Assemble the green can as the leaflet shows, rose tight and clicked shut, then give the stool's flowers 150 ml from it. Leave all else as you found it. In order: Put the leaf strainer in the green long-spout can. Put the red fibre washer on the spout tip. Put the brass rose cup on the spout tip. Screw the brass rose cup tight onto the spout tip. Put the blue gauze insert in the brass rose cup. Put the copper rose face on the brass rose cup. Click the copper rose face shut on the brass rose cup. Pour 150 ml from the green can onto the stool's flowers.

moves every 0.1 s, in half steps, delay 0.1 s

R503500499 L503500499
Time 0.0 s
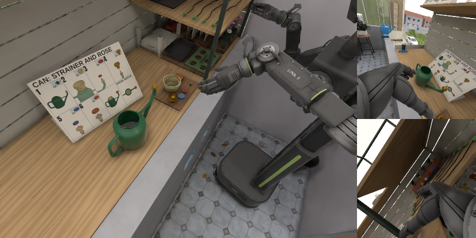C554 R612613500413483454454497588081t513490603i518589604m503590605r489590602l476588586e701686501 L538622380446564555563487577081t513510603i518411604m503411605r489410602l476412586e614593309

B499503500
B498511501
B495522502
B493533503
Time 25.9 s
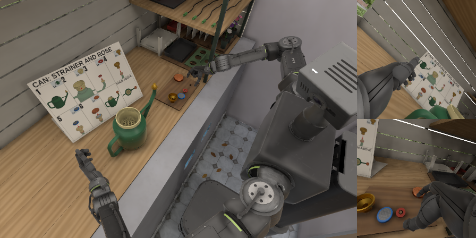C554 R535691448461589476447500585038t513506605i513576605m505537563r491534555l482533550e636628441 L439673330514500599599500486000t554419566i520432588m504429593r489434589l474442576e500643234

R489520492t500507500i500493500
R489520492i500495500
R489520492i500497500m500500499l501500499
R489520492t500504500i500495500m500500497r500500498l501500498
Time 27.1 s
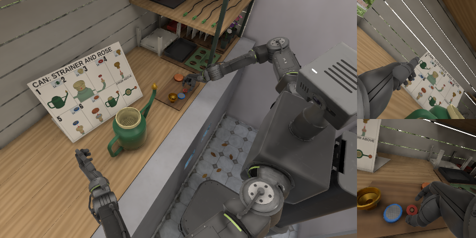C554 R529703445461589476447500585026t513513605i513565605m505537562r491533555l482533550e626632442 L439673330514500599599500486000t554419566i520432588m504429593r489434589l474442576e500643234

R501518498
R501510498
hold
R503502499
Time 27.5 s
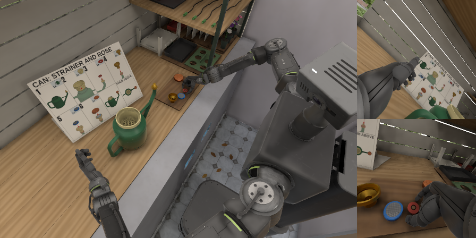C554 R529705445461589476447500585026t513513605i513565605m505537562r491533555l482533550e625633443 L439673330514500599599500486000t554419566i520432588m504429593r489434589l474442576e500642234

hold
Rt500506500i500495500
Rt500511500i500489500
Rt500504500i500496500l500500499
Ri500499500l501500500
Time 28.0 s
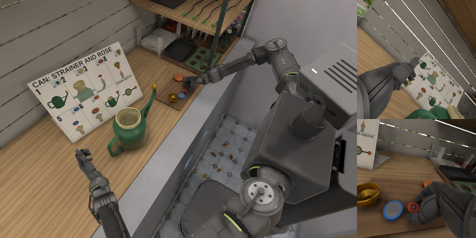C554 R529705445461589476447500585015t513520605i513558605m505537562r491533555l482533550e625633442 L439673330514500599599500486000t554419566i520432588m504429593r489434589l474442576e500643234

Rt500503500i500497500
Rt500504499i500495499
Rt500506499i500494499m500500498r500501498l500500498
Rt500502500i500498500m499500500r500501500l499500500
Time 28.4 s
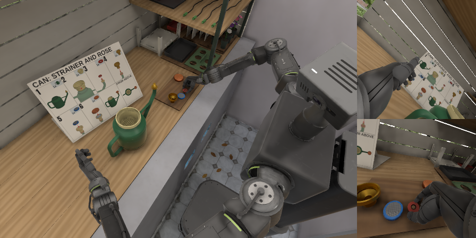C554 R529705445461589476447500585013t513521604i513557605m506537562r491534555l482533550e625633442 L439673330514500599599500486000t554419566i520432588m504429593r489434589l474442576e500643234

Rt500506499i500495499m500500499r500500499l500500499
Ri501495499m500500498r500500498l500501498
Ri501494499
Rm500500497r500500498
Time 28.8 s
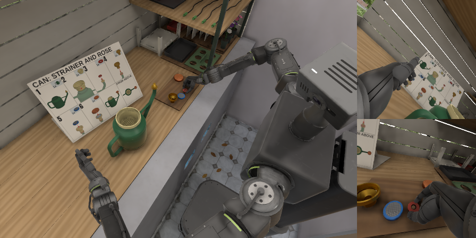C554 R529705445461589476447500585013t513522604i513557605m505537560r491534553l482533548e625633442 L439673330514500599599500486000t554419566i520432588m504429593r489434589l474442576e500643234

Rm500500497r500501498l500500498
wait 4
R502500496
hold
hold
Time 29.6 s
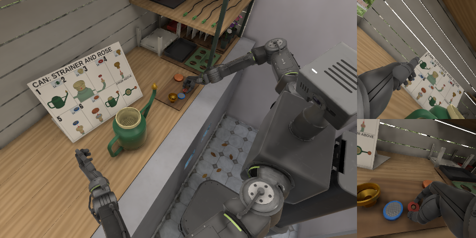C554 R529705445461589476447500585013t513522604i513556606m505537557r492535551l482533546e625633442 L439673330514500599599500486000t554419566i520432588m504429593r489434589l474442576e500643234

hold
R501490498
R499476497
R490452488e499476502
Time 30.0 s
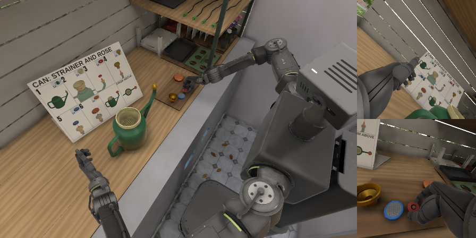C554 R529704444461589476447500585013t513522604i513556606m505537557r492535551l482533546e626632442 L439673330514500599599500486000t554419566i520432588m504429593r489434589l474442576e500643234

R479432475
R461416459
R448410445
R439406436
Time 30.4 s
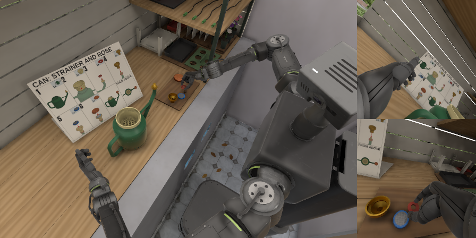C554 R523691439461589476448500585013t513522604i513556606m505537557r492535551l482533546e623627443 L439673330514500599599500486000t554419566i520432588m504429593r489434589l474442576e500642234

R437404432500500500500
R437402432e432452495
R438404430e428448491
R438404430e426444485
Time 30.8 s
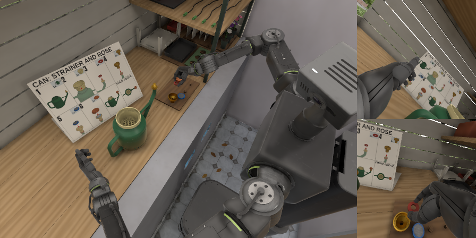C554 R511674427461589476448500585013t513522604i513556606m505537557r492535551l482533546e611620442 L439673330514500599599500486000t554419566i520432588m504429593r489434589l474442576e500642234

R437404432
R436404434
R441408437
R459436453
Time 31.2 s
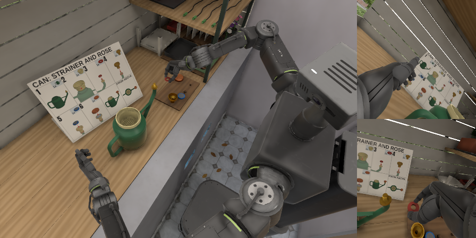C554 R500657415461589476448500585013t513522604i513556606m505537557r492535551l482533546e598611438 L439673330514500599599500486000t554419566i520432588m504429593r489434589l474442576e500643234

hold
hold
hold
hold
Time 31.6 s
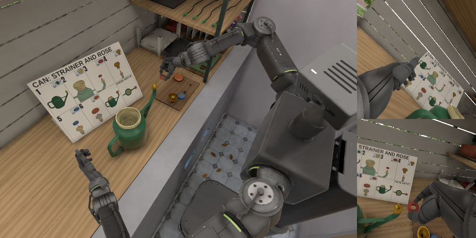C554 R497653413461589476448500585013t513522604i513556606m505537557r492535551l482533546e595609437 L439673330514500599599500486000t554419566i520432588m504429593r489434589l474442576e500643234

hold
hold
R482506488
R465512477
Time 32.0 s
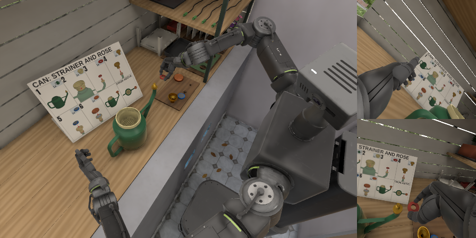C554 R497653412461589476448500585013t513522604i513556606m505537557r492535551l482533546e594609437 L439673330514500599599500486000t554419566i520432588m504429593r489434589l474442576e500643234

R454516471e446496478
R459516471
R472514480
R486514488
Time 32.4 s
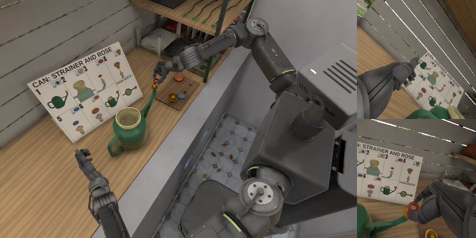C554 R489656407461589476448500585013t513522604i513556606m505537557r492535551l482533546e586609433 L439673330514500599599500486000t554419566i520432588m504429593r489434589l474442576e500643234

R496516495
R499518497
R501520498
R503520499
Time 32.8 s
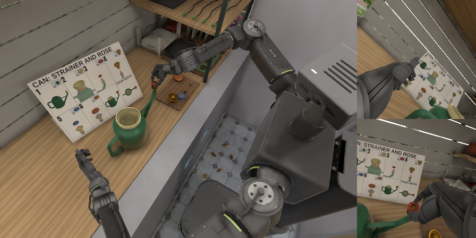C554 R488659407461589476448500585012t512522604i513557606m505537557r492535551l482533546e584610433 L439673330514500599599500486000t554419566i520432588m504429593r489434589l474442576e500643234

R503520499t502505499r500500499
R503518499
R503514499
Rt500504499i500495499
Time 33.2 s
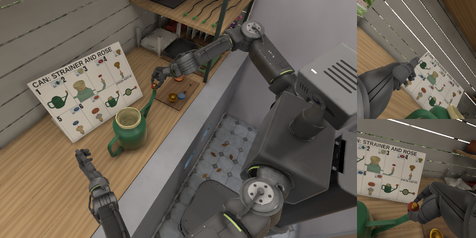C554 R488662407461589476448500585012t514522604i513557606m505537557r492535550l482533546e584612433 L439673330514500599599500486000t554419566i520432588m504429593r489434589l474442576e500643234

R503504499t500501500i500498500
Rt499499500i500501500
Rt500499500
Rt500498500i500502500
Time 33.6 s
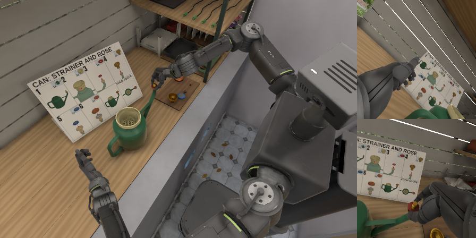C554 R488663407461589476448500585014t513521605i513558606m505537557r492535550l482533546e584612433 L439673330514500599599500486000t554419566i520432588m504429593r489434589l474442576e500643234

Rt500497500i500502500
Rt500494500i500506500m500500501r500500501l500500501
Rt500495500m500500503r500499502
Rt500497500i500503500m500500504r500498503
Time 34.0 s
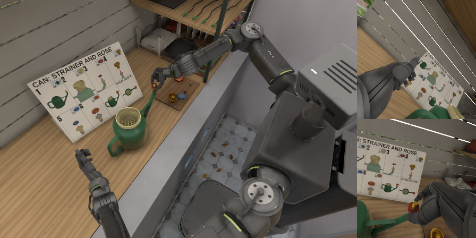C554 R488663407461589476448500585022t513516605i513563606m505537558r492535551l481533546e584612433 L439673330514500599599500486000t554419566i520432588m504429593r489434589l474442576e500643234

Rm500500504l500500501
R502496501t500499500i500501500r500499502l501500501 L504502502500502500500
R502478501t500493500i500507500r500500502l501500501 L509520521500512500500
R505462503502498501500t500488500i500512500m500500501l500500501 L516540543500522500500
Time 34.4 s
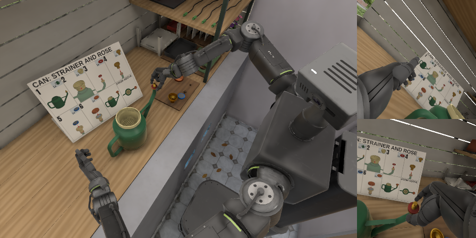C554 R488662407461589476448500585025t513514605i513566606m505537562r492533554l482533547e584612433 L440674331516500599599500484000t554419566i520432588m504429593r489434589l474442576e499643235

R510470512505488498500t500483500i500516500l500500501 L521554559500530500500
R515492519509474496500t500482499i500517498r500501501l500500501e528490511 L523556562500534500500
R519514528514464494500t500485499i500513498l500500501 L531548557500534500500
R522526530514460494500l500500501 L535538548497530501500
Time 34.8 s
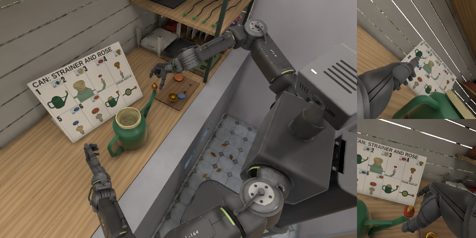C554 R490659410466591476438497578056t513493604i512586605m505537562r492534555l482533549e588610435 L444683341535499594594500465000t554419566i520432588m504429593r489434589l474442576e494647247

R524532531514460494500 L537524538497524501500
R524534531514460494500 L535514528499520502500i499507497m500507497r500507497l500506497
R523534533516460495500l501500501 L534508521500518500500i500505496m500506496r500505496l500504497
R523534533516458495500 L534506516500516500500t499500500i500506496m500506496r500505496l500504497
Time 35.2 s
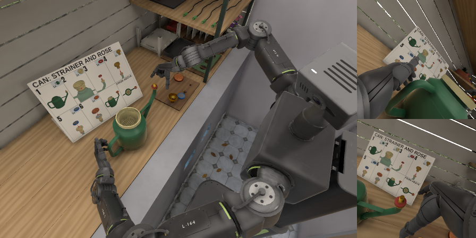C554 R494665415475594477420494560061t513489603i512589604m505537562r492534555l482533549e594613438 L450687346547500588588500453000t554419566i519437586m504435591r489439586l474446574e492648252

R524534531516458495500 L537502515500516500500t497499500i500505497m500505497r501505497l500503498
R524534531515460492500 L536502513500516500500t496498500i500505497m500506497r501505497l500503498
R522534530515460492500e520502506 L527500510t496498500i500506496m500506496r500505497l501503498
R522532530515460492500 Lt496498500i500506496m500507495r500506496l501503497
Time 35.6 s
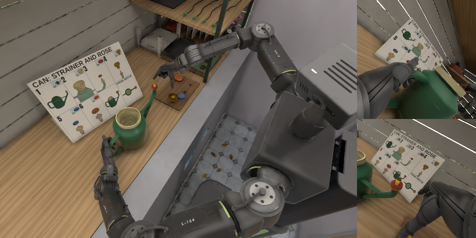C554 R498671421484597481408492538061t513489603i512589604m505537562r492534555l482533550e598615439 L456687348555500584584500445000t551418566i519443582m504441586r490444582l474449571e492648253

R522534530514458494500 Lt499500500i499506495m500507495r500506496l501503497
R524534531514458494500 Lt502501500i499505495m500506495r500505496l500503497
R523534533516458495500 Lt504502501i500504496m500504496r500504497
R524534531516460495500 Li500504496m500504496r500503497l500502498
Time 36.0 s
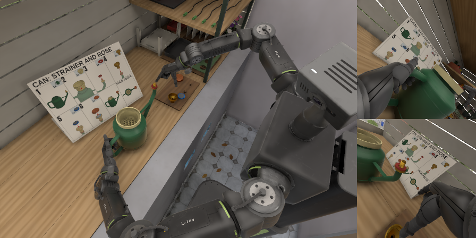C554 R502677427492599487401494513061t513489603i512589604m505537562r492534555l482533550e601617440 L456687349555500583583500445000t552419566i519450576m504449580r489451577l475453568e492647254

R522534530517460493500 Li500503496m500504496r500503497
R524536531515460492500 Li500503496m500504496r500503496l500502498
R524534531515458492500 Li500503496m500503495r500503496
R523532528514460494500 Li500502496m500503495r500503496l500501498
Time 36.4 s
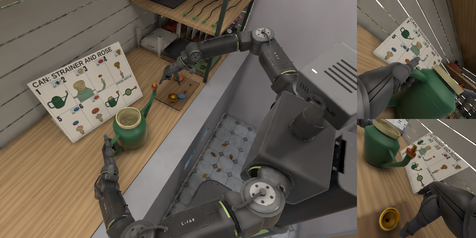C554 R506683432498600495401498488061t513489603i512589604m505537562r492534555l482533550e602622441 L456687349555500583583500445000t555420567i519454571m504453575r489455573l475455566e492647253

R517524518511472497500 Li500502496m500503495r501502496l500501498
Li500502496m500502495r500502496l500501498
Li500502496m500502495r500502496
Li500501496m500502495r500502496l500501498
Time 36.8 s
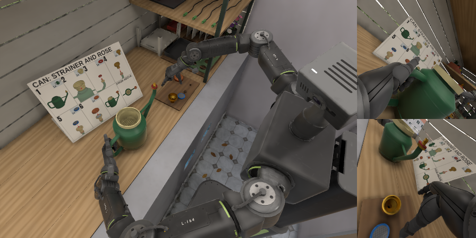C554 R508686435500600500403500476061t513489603i512589604m505537562r492534555l482533550e602624441 L456687349555500583583500445000t555420567i519456565m504456568r490457568l475456564e492647253

R502500501 Li500501496m500501495r500502496
Li500501496m500501496r500501496
Ri501500500m500500504 Li500501496m500501496r500501496l500501498
Ri504501500m499504519 Li500501496m500501496r500501496
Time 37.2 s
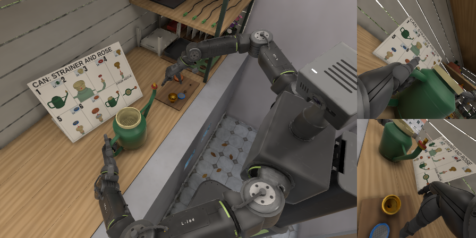C554 R508686435500600500403500476061t513489603i513588604m505537563r492534555l482533550e602624441 L456687349555500583583500445000t555420567i519457561m504458563r490459563l475457562e492647254

Ri506501500m499520535 Li500501496m500500496r500501496
Ri506502500m499546537 Lm500500496r500501496l501501498
R503500499m500547523 Li500500496m500500496r500500497
Rm502531507 Li500500496m500500496r500500497
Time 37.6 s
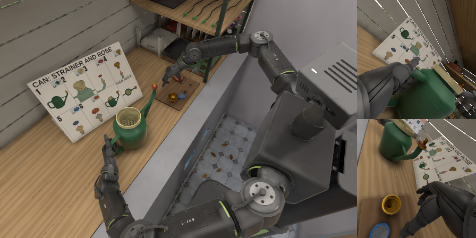C554 R508686435500600500403500476080t513489603i519589604m504575605r492534555l482533550e602624441 L457687349555500583583501445000t555420567i519459559m504458558r490460558l475457559e492648254

Rm501515500 Lm500500496r500500497l500501498
Li501500496m500500496r500500497
Lm500500496r500500497
Li501500496m500500496r500500497l500501498
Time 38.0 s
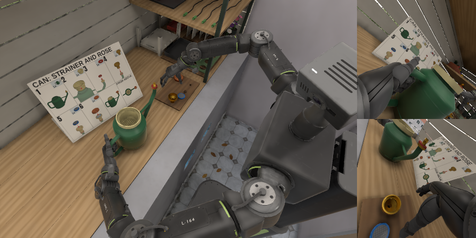C554 R508686435500600500403500476081t513489603i520589604m505590605r492534555l482533550e602624441 L457687349555500583583501445000t555420567i519460556m504459556r490460555l475458558e492648254

R501502498t500506501i500496501m500498500 Li500500496r500500497
R506514485t500509501i500493501m500493500e498494499 Lm500499496r500500497
R509530466t500508501i500493501m500489500 Li500500496m500499496r500500497l500501498
R514542453t500506500i500495500m500496500 Lr500500497
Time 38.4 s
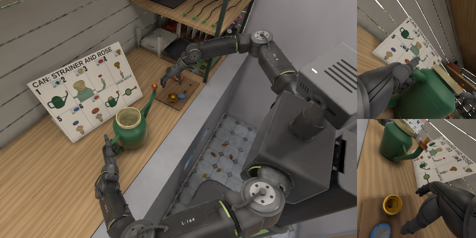C554 R509688433500600500403500476073t513497604i520583605m505583605r492534555l482533550e602624441 L457687349555500584584501445000t555420567i519462554m504460554r490461553l475459557e492648254

R514546448i500496500m500495500 Li500499496m500499496r500500497
R511542458t500505500i500498500m500499500 Li500499496m500499496
R508538472t499500500i500499500m500497500 Lr500500497
R505530487t500499500m500499500 Li500499496m500499496l500500498
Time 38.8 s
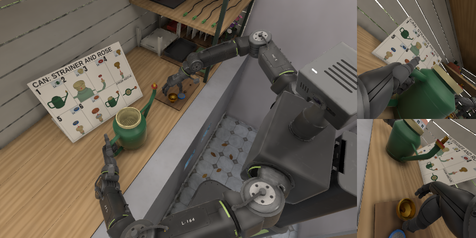C554 R510695425500600500403500476065t513502604i520579605m505580605r492534555l482533550e601625441 L457687349555500584584501445000t556420567i519463552m504461553r490463552l475459556e492648254

R505528496 Lm500499496r499499497
R503520499 Lr499499497
R500514500 Li501499497m500499496
R500508500 Lm500499496r500499497
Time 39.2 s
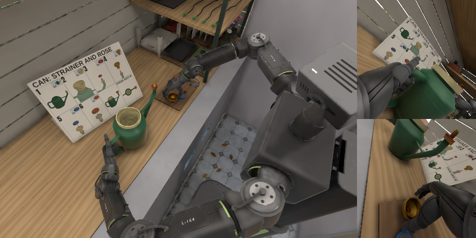C554 R511699425500600500403500476066t513500604i520579605m505579605r492534555l482533550e601627441 L457687349555500584584501445000t556420567i519463551m504462552r489463550l475459555e492648254

Li500499497r500499497
Li500499497m500499496
Rt500503500i500499500m500499500 Lr500499497
Rt500508500i500493500m500493500 Lm500498496
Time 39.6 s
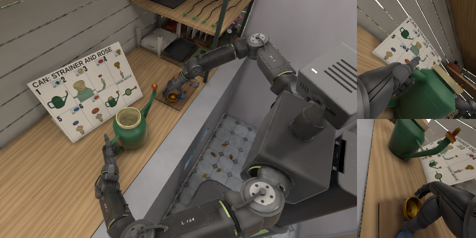C554 R510700425500600500403500476066t513501604i520579605m505579605r492534555l482533550e600627441 L457687349555500583583501445000t556420567i519463550m504464549r490464548l475459555e492648254

Rt500512500i500488500m500488500 Li500499497m500498496r500499497
Rt500505500i500489500m500489500
Rt500505500i500495500m500495500 Lm500498496r500499497
Rt500502500i500501500m500500499
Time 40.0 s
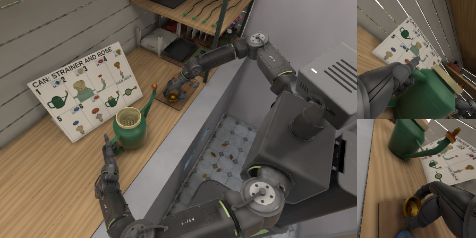C554 R510700425500600500403500476048t513508604i520568605m505568606r492534555l482533550e600627441 L457687349555499583583501445000t556420567i519464550m504464546r490464547l475459555e492648254

Rt500508500i500499500m500499499r500500499l500500499
Rt500512499i500496500m500496499r500500497l500500498 Lr500499497
Rt500512499i500494499m500494499
Rt501512499i500493499m500493499l500500498
Ri499493499m500492499r500500498l500500498
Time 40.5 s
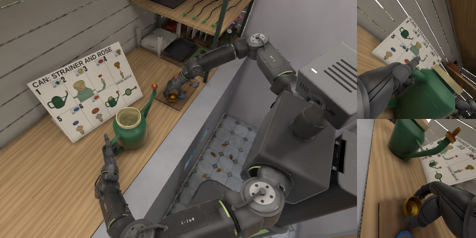C554 R510700425500600500403500476045t513511604i520568605m505569605r492534553l482533548e600627441 L457687349555499583583501445000t556421567i519464550m504464545r490465546l475459555e492648254

Rr500500498 Lr500499497
Rm500493499r500500498l501501498
hold
Rt500513498m500494499r500500498l500501498 Ll500500498
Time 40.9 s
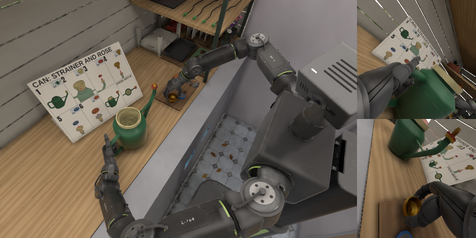C554 R510700425500600500403500476045t513511605i520568605m505568605r492534550l483534545e600627441 L457687349555499583583501445000t556421567i519464549m504464545r490465545l475459555e492648254

R503492499
R503482499
R501466498r500501498l500500498 Ll500500498
R501452498
R491430495500494500500e501470498
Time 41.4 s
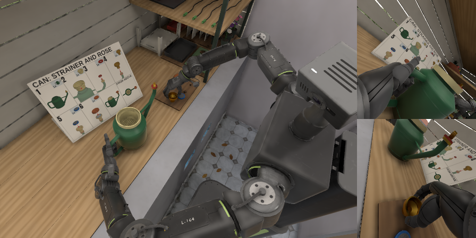C554 R510696425500600500403500476045t513511604i520568605m505568605r492534548l482535543e602625441 L457687349555499583583501445000t556421567i519464549m504464545r490465545l475460555e492648254

R480412491500486500500e491464495 Ll500500498
R468398487500480500500
R460392485500476500500r499501499l500501500
R457388484500472500500
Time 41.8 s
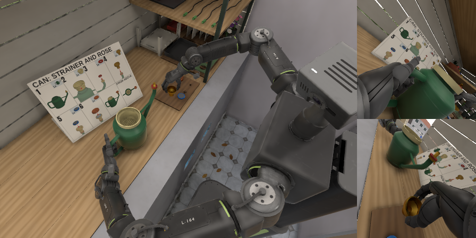C554 R507681424500600500405500469045t513511604i520568605m505568605r492535547l482535543e599619440 L457687349555499583583501445000t557421567i519464549m504464545r490465545l475460554e492648254

R455386483500472500500 Ll500500498
R455386483500472500500
R457386484500472500500e444462472
R449390482500472500500
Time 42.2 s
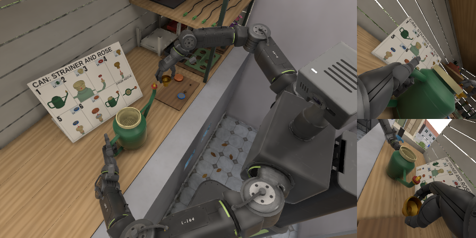C554 R498661421500600500412500453045t513511604i520568605m505568605r491536547l481535543e591615437 L457687349555499583583501445000t557421567i519464549m504464545r490465545l476460554e492648254

R440400477500470500500
R422432472500470500500
R411470468500472500500
R427496475500480500500
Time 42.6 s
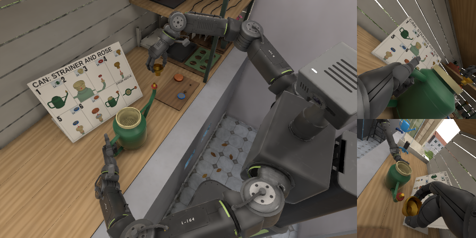C554 R487645418501600500422500438045t513511604i520568605m505568605r491536547l481535543e574611427 L457687349555499583583501445000t557421567i519464549m504464545r490465545l476460554e492648254

hold
R489504494
Ll500500498
R503502499502500501500
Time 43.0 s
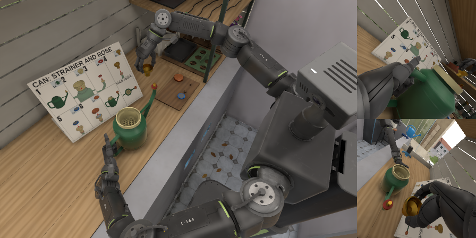C554 R480645415501600500426500433045t513511604i520568605m505568605r491536547l481535543e567612422 L457687349555499583583501445000t557421567i519464549m504465545r490465545l476460554e492648254

Rt501514498i500493500m500493499
R515504485t502523496i499488499m500488498r500500501l500499501
R530508469t502530492i499485498m500485496
R541512458t502529493r500501500e547492534
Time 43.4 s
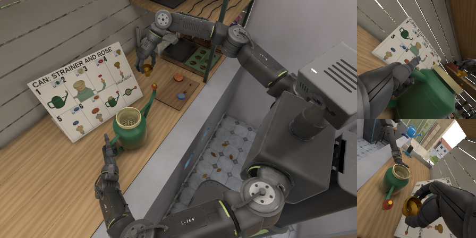C554 R480646414501600500426501433044t513511604i520567605m505568605r491535547l481535543e569612424 L457687349555499583583501445000t557421567i519464549m504465545r490465545l476460554e492648254

R542512456t502528493l501500500e547490530
R534512466t501524495i498488498m500487497
R524512477t501520496i499490499m500489498
R513514489t501515498i499492499m500492499
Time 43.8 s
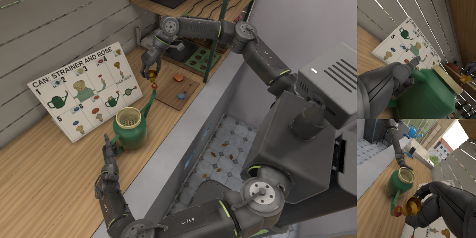C554 R487648407500600501426501433044t513511604i520567605m505568605r491536547l482535543e576611429 L457687349555499583583501445000t557421567i519464549m504465545r490465545l476460554e492648254

R506516494t500511499i499494500m500494499
R502518496t500509499i499495499m500495499
R501518498t500509499i499496499
R503516499t501513499i499494500m500494499r500499500
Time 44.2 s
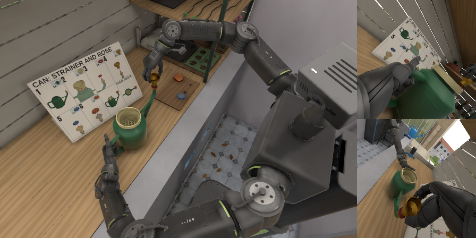C554 R488651406501600500426501433045t513510605i520567605m505568606r491536547l482535543e576612429 L457687349555499583583501445000t557421567i519464549m504465545r490465545l476460554e492648254

R503510499t501515498i499494500m500493499
Rt500506500i500497500m500497500r500500501
R501502498t500499500i500501500m500501500r500501500
Ri500502500m500502500
